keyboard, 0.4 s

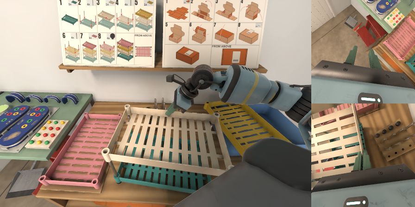R 57 394 409, -49 87 7, 15 1 99, 3. L -569 297 -55, -31 79 52, 85 0 52, 35. Base. Head -27 40. Camera 631, 0 64 77, 100 0 0

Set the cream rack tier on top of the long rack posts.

R> a1 f6 w1 x3
